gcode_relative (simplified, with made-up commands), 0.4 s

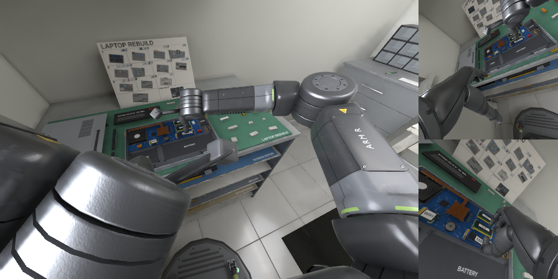R 584 -9 51, 10 2 -100, 99 14 10, 16, tips 17 25 107, 17 69 108, 7 43 74, -10 40 66, -21 40 59. L 259 62 171, 0 0 -100, -90 -43 0, 96, tips 15 12 123, 21 -106 124, 4 -106 125, -13 -107 122, -28 -104 102. Base. Head -11 41. Camera 134 -17 459, 65 -15 -74, -20 -98 2

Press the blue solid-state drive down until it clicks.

T1 G91 G1 X-14.5 Y-1.1 Z-25.7 A-0.8 B4.1 C-3.8 S15.6
